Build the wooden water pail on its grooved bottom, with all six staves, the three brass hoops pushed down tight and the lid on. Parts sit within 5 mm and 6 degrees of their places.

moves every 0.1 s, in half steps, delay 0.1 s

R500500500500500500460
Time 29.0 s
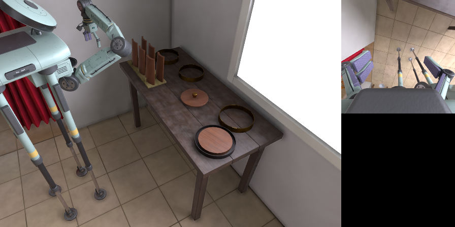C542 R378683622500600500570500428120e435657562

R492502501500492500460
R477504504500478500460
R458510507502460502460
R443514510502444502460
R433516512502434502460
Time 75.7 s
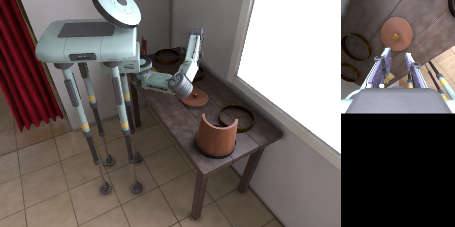C542 R539703581503600510478510403036e518669491

R432502595500438500500
R431502591500440500500e559488590
R429502591500438502500e554486597
R427502590502438502500
R423502586502440502500
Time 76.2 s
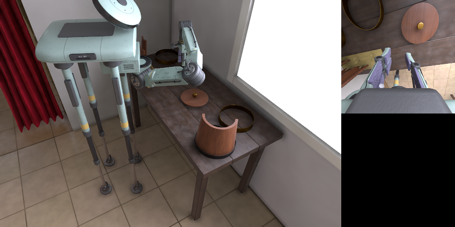C542 R521704605497600509532509406036e534666513

R422502583502440500500
R418502583502438500500
R416502582502438500500
R412502580500438500500e512490626
R411502575500440500500e500488626
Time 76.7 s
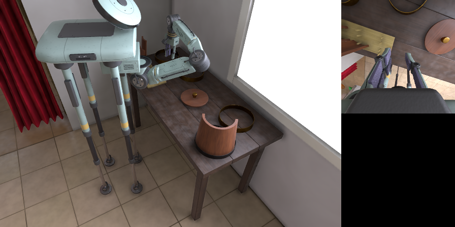C542 R501704627492600506576510436036e543665544

R410502571502440500500e492494625
R408502571502440500500e483500625
R408502571502440500500e473502625
R408502569500442500500e463504623
R408502569500442502500e456506620
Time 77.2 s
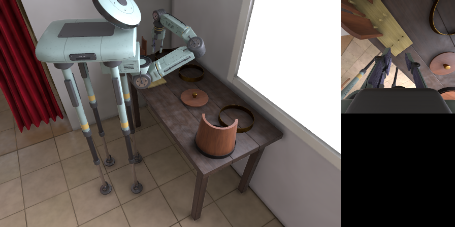C542 R478705646491600501598509485036e540663577

R408502569502442502500
R411502567502442500500
R413502564502444500500
R432502551502456500500
R453502536502470500500
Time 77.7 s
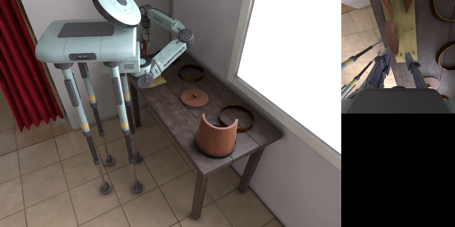C542 R454705663491600496593510535036e525665607

R476500520502484500500
R493500507
hold
hold
hold
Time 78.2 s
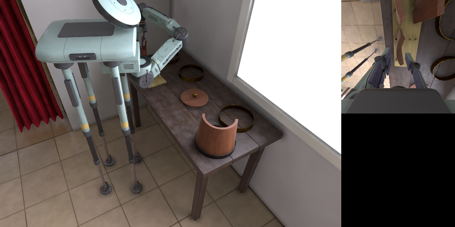C542 R448705668492600495587510548036e519667614

R498516500e502502498
R496534497e507508497
R496546497500498500500
R498546498
R496542499
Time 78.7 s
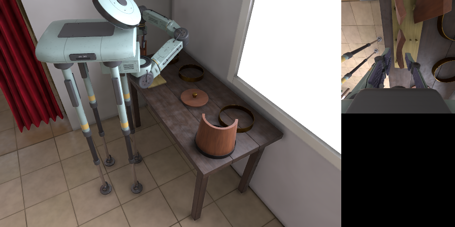C542 R447711667492600495587510549036e520668613

R496536497
R498522498
R500508500
R500500500
R500500500500500500464
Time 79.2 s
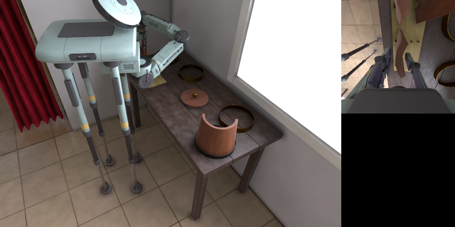C542 R447718667492600495587510549036e522672614

hold
hold
hold
hold
hold
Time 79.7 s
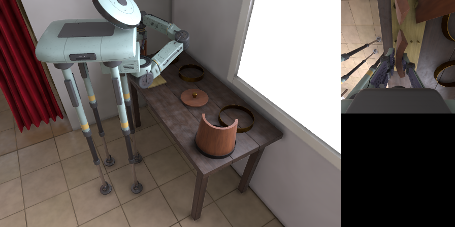C542 R447718667492600495587510549014e522672614

hold
hold
hold
hold
hold
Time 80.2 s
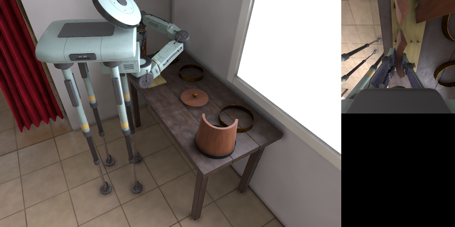C542 R447718667491600495587510549013e522672614

hold
R500478500
R500454500e493474495
R500426500e487462494
R507416495500502500500e490460488
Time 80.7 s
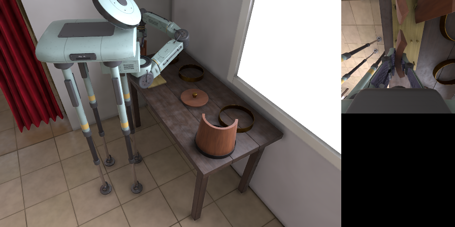C542 R447712667491600495587510549013e521670614

R528420483500506500500e507466473
R553436467500512500500e529474452
R576464453500516500500e551490432
R590486443500518500500e562502418
R597498436498520500500e565510408
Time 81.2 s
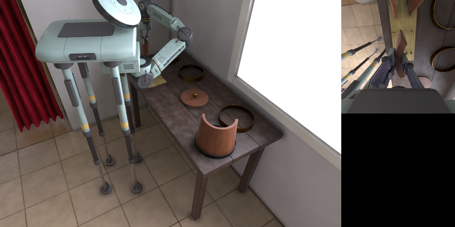C542 R458697659491600497591510541013e525663605

R595500434498520500500e560512405
R594500432498520500500
R592500427498520500500
R588500427498520500500
R587500426498520500500
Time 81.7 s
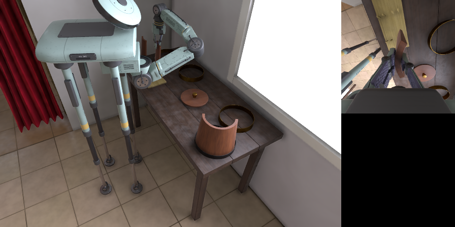C542 R482697642490599498596510525013e540667580

R585500422498520500500e522506378
R584500420498520500500e508492367
R582500417500520500500e502500368
R578498419500520500500e492504375
R580500415498520500500e482500373
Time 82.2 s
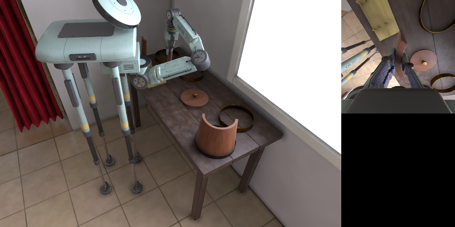C542 R503697622490599500599510507013e545669549

R577500414498520500500e468490374
R571500413498520500500e459492379
R570500407498520500500e456504384
R564502406500520500500e445500390
R558502403500520500500e438500393
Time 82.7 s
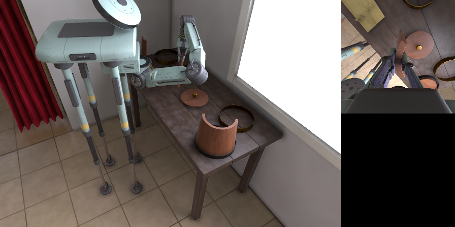C542 R522697599489599501599511489013e538669518

R553504398498522498500e422490394
R548504395498522498500e420496404
R542506394498522500500e410492411
R536506391500520500500e411500419
R531508388500520500500e401494427
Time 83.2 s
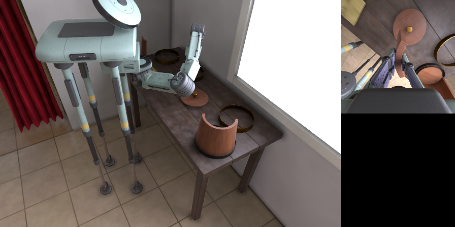C542 R535699573490599503595510471013e519669492

R526508389500520500500e409502439
R526510391498520500500e410498449
R526512393498520500500e416498460
R527516393498520500500e423502466
R526516399500518500500e427492477
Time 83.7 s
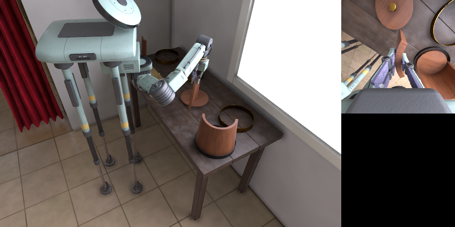C542 R542702544491599505588510454013e495669476

R525518405500516500500e438494483
R525518407498516500500e454508484
R526520413498516500500e470520484
R526522415498516500500e474516487
R526524413500518500500e466492496
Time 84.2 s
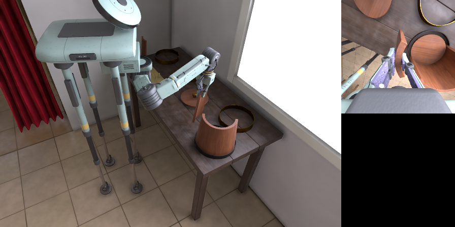C542 R548707520491599506581511442013e481671471

R525522419500516500500e470488499
R521518431498514500500e482496499
R516514448498510500500e492506497
R509508473
R504502491
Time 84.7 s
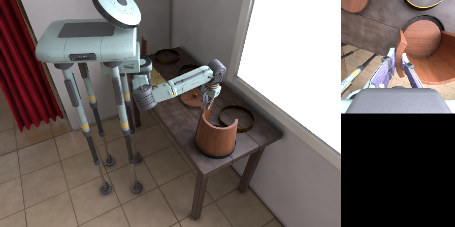C542 R553712503492599507573511432013e475671470

hold
hold
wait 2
R502504498
R505508495
R505512495
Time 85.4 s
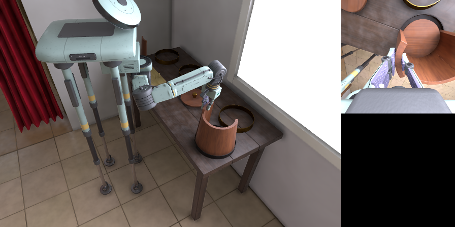C542 R554712502492599507573510432013e475671469

R502512498
R500518500
R498522500
R498524500
R500518500
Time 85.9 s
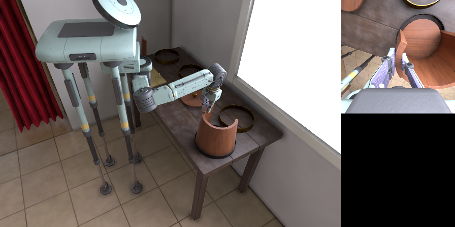C542 R554717502492599507573510432013e475674469

R500508500
hold
hold
R500502500500500500523
hold
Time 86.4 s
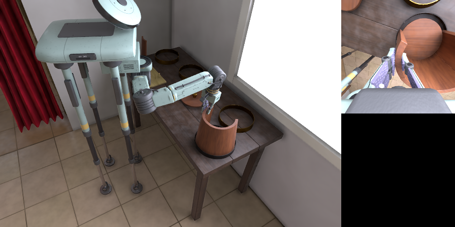C542 R554719502492599507573510432013e475675468

hold
hold
hold
hold
hold
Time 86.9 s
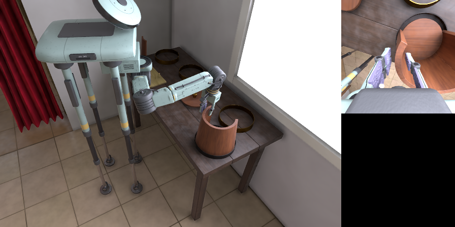C542 R554719502492599507573510432036e475675468

hold
R502478498e501486504
R505454497e503472509
R506424501e509458516
R503412515500496500500e513456519
R495432550500490500500e517464517
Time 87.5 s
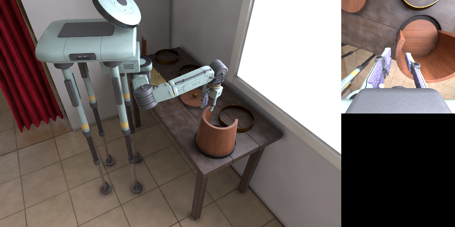C542 R555708502492599507573510433036e476670470

R486464587500486500500e521474516
R482490611500484500500e526480515
R482500613500484500500e532484516
R479502614502482500500e538484517
R479502614502482500500e543482522
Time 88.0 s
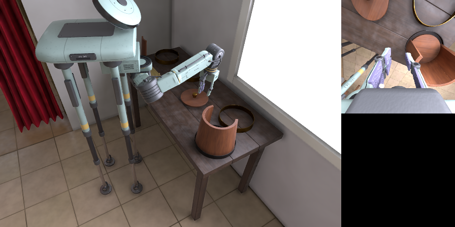C542 R551701525492600505581510442036e482663474

R479502614502484500500e548478527
R479504616500484500500e564498526
R475502613502482500500e576510528
R474504611502482500500
R470502610502482500500e576504540
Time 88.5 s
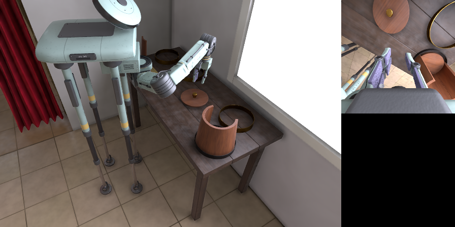C542 R546702554491600504589510455036e496661480

R466502612502482500500e583508548
R464502611502482500500e579504555
R461504605502484500500e580510561
R454502606500482500500e579504571
R453502603502482500500e576506577
